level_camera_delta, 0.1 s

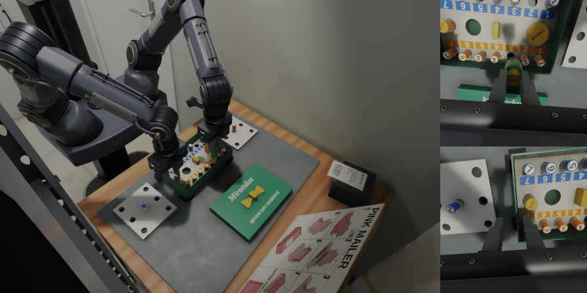R -127 684 487, 0 100 0, 63 0 77, 29. L 4 655 586, 1 100 0, 63 0 77, 18. Base. Camera 784, 2 75 67, 100 -3 0

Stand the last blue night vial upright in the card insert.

R464501468500500500500 L446501483500500501497 B500500500
